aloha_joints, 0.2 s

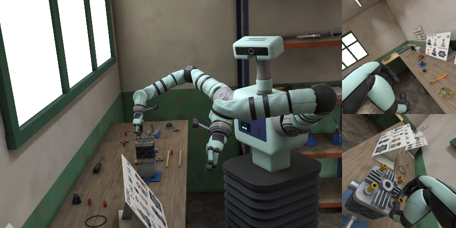R joints 47 110 -66 90 -49 60 92, 389 -519 222, 0 -1 -100, 72 70 -1, 1, tips 15 30 90, 15 49 92, 5 38 53. L joints 123 82 -112 104 -149 95 -95, 550 403 412, 41 11 -91, -44 -85 -30, 13, tips 14 -21 91, 14 -57 91, 6 -36 62. Torso joints 330. Base. Camera 1076 1280 886, -42 -86 -28, -89 45 -7
[2.146, 1.439, -1.960, 1.824, -2.609, 1.660, -1.658, 0.16, 0.014, -0.021, 0.091, 0.014, -0.057, 0.091, 0.006, -0.036, 0.062, 0.814, 1.912, -1.157, 1.569, -0.850, 1.045, 1.609, 0.01, 0.015, 0.030, 0.090, 0.015, 0.049, 0.092, 0.005, 0.038, 0.053, 0.330, 0.000, 0.000, 0.000]

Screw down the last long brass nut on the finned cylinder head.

[2.146, 1.439, -1.960, 1.824, -2.609, 1.661, -1.658, 0.16, 0.014, -0.022, 0.091, 0.014, -0.058, 0.092, 0.006, -0.036, 0.062, 0.819, 1.895, -1.151, 1.538, -0.856, 1.101, 1.549, 0.03, 0.015, 0.029, 0.090, 0.015, 0.049, 0.092, 0.005, 0.038, 0.052, 0.330, 0.000, 0.000, 0.000]
